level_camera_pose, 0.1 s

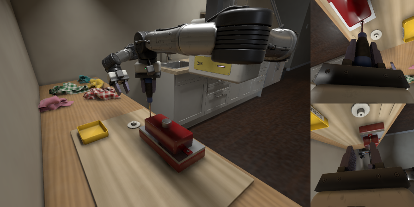R -168 253 752, 38 74 -55, 82 0 57, 34. L -31 196 607, 0 100 1, -100 0 6, 29. Base. Camera 427, -1 40 92, 100 3 0
R458563438538574445582500557034 L492549402500600501400500506029 B500500500

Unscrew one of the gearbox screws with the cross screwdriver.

L492550402500600500412500452000
